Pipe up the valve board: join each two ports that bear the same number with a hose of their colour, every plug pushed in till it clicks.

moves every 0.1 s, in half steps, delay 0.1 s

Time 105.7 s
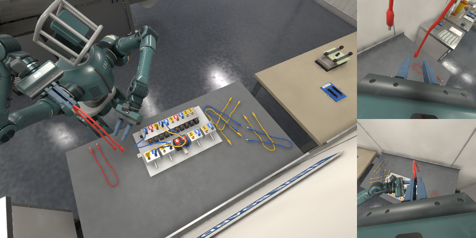C560 R422619325564566461448500415005e349639315 L439681327460554426412500547032e464643443

hold
hold
hold
L494508485
L487514471
L480522463
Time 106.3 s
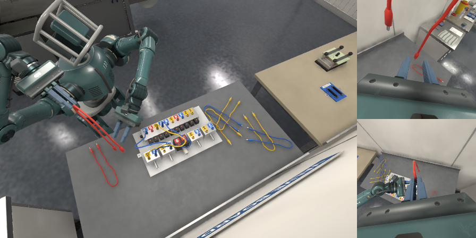C560 R422619325564566461448500415005e349639315 L438682324460554426412500547032e463645438

L482522466
L486518474
L492510481
L497506490
hold
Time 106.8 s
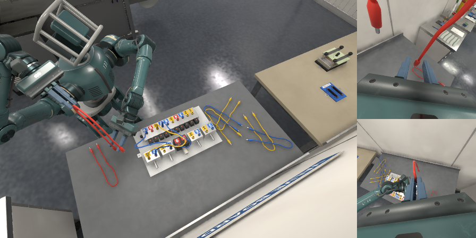C560 R422619325564566461448500415005e349639315 L435686317460554426412500547032e461648432

hold
hold
L501498502501500502468
hold
L500500500500500500500
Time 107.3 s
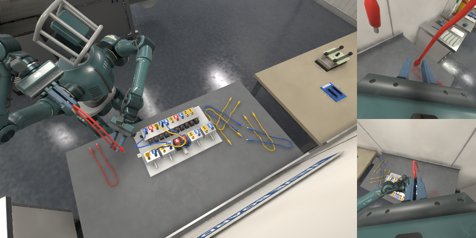C560 R422619325564566461448500415005e349639315 L435686317460554426412499547023e461648432

hold
hold
hold
R492504493500496500500 L504488503500498500500
R474514482500492500500 L508466507502494499500e485470510
R452526465500484500500 L515438510502488499500e476452519
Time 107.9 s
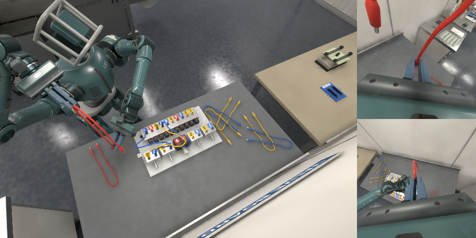C560 R422619325564566461448500414005e349640315 L435686317460554426412500547011e461648432

R430538449500478500500 L521412514502484499500e467442527
R418548440500474500500 L525398516502482499500
R417550438500472500500 L527396517504482498500
R425544445500476500500 L522412516504484498500
R442534459500482500500 L516438512502488499500
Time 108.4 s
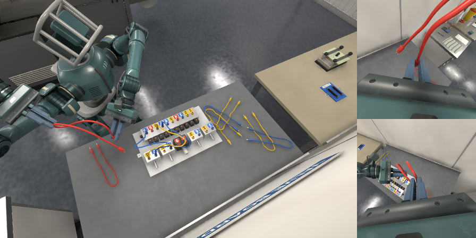C560 R404629312571565475466500406005e334658307 L441664321471556422406500534011e452634438

R464522474501488502500 L510466506500494500500
hold
R498502496
hold
hold
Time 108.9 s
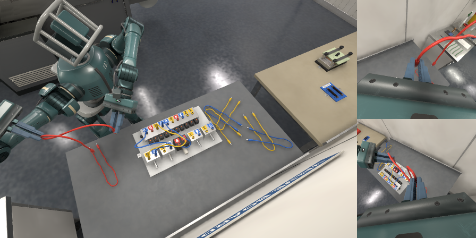C560 R396634306573566482475501403005e328667306 L443655322476556421404500529011e449631440

hold
hold
hold
hold
hold
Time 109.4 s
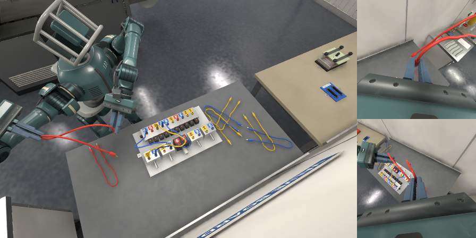C560 R396634306573566482475501403005e328667306 L443655322476556421404500529011e449631440

hold
hold
hold
hold
hold
